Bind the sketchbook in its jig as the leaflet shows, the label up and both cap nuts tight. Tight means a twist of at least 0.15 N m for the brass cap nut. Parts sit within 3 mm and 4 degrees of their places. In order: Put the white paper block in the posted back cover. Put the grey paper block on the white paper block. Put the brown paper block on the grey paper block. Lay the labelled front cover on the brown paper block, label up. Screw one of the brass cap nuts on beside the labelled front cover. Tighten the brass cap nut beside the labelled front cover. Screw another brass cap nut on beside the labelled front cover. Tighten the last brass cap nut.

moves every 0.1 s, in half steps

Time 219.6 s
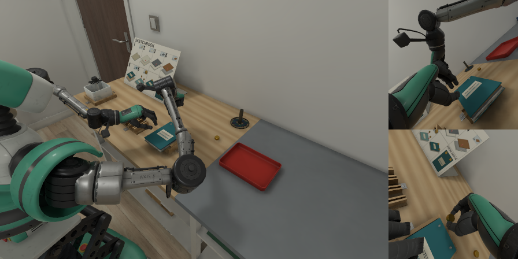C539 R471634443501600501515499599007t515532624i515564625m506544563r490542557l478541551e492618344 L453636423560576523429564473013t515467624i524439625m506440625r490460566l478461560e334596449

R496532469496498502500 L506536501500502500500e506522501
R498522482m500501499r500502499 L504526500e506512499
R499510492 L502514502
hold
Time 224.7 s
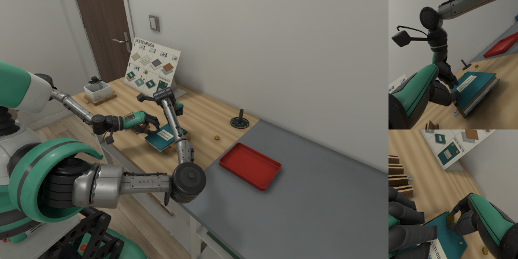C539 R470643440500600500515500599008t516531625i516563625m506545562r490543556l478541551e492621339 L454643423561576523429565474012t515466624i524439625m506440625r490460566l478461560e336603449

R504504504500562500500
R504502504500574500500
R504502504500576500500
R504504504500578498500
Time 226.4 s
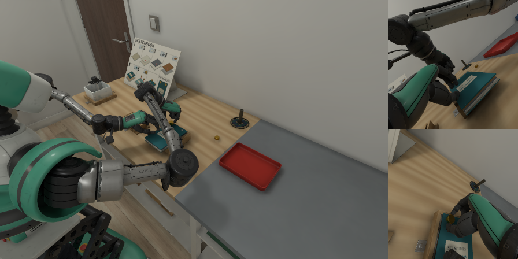C539 R470643440500600500582500557015t513526625i516566625m506545562r490543556l478541551e487623354 L454643423561576523429565474012t515466624i524439625m506440625r490460566l478461560e336602449

R504500502500428500500t501498500i500501500m500499504r500499502l500499502 Lt498527502
R504500500500412502500i499501500m500499506r500498506l500498505 L502520502
R502500500500408502500t501500500i499502500m500500506r500499504
R502502502502408502500t501501500m500501504r500497504
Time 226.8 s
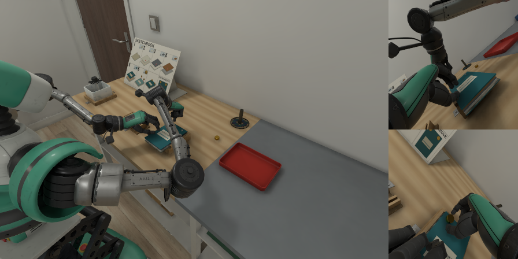C539 R470643440500600499537501593017t514524624i515568625m506544568r490542560l478539555e491622343 L454643423561576523429565474012t515467624i524439625m506440625r490460566l478461560e335602449

R502502502502414502500i500501501m500501503r500498504l501500502 Lt499526502
R502502500504446500500m500500502
R502502500508480501500m500500502r500500502l501500502
Rm500500502r500500502l500500502
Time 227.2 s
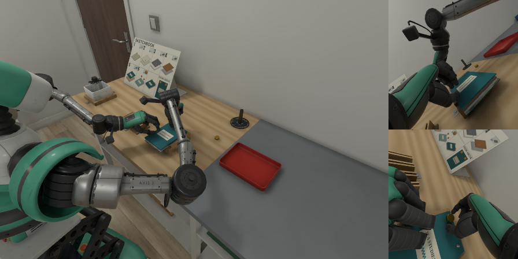C539 R470643440500600502497498600017t515525624i515569626m507545571r490540564l479539557e492622338 L454643424561576523429565474012t515467623i524439625m506440625r490460566l478461560e335602449

hold
Rm500500502r500501501l500500502 Lt499525503
hold
Rm500499501
hold
Rm500499501
hold
R504504502t501500500
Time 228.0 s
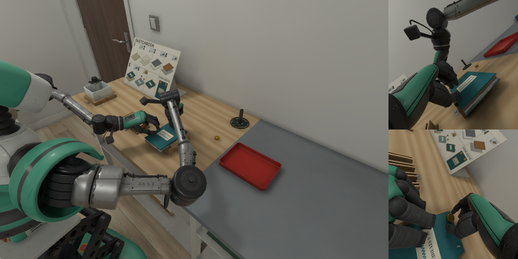C539 R470643440500600502497498600016t515525624i515569626m507543574r490540566l479539560e492622337 L454643424561576523429565474012t515466623i524439625m506440625r490460566l478461560e335602449

R504506504e502494498 Lt499524504
hold
Rt500501500
hold
hold
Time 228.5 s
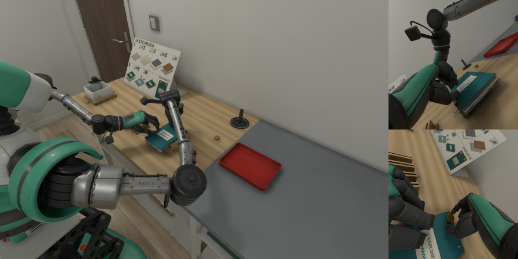C539 R470643441500600502497498600017t515524624i515569626m507543574r490540566l479539560e493621337 L454643423561576523429565474011t515465625i524439625m506440625r490460566l478461560e335602449

R486504500498498500500
R472504497494498499500
R478502483t501501500 Lt499526502
R495502471
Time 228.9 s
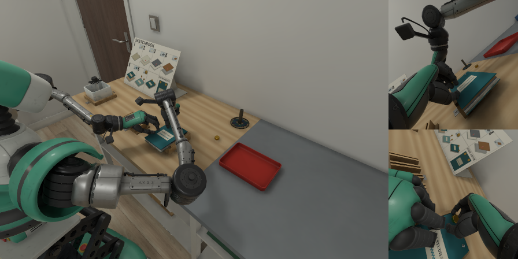C539 R466643438500600500496500600016t515525624i515569626m507543574r490540566l479539560e492621338 L454643424561576523429565474011t516465624i524439625m506440625r490460566l478461560e335602449

R518502484
R534504502t500499500i500498499 Lt498526502
R546504501i500495499
R549504498i500493498
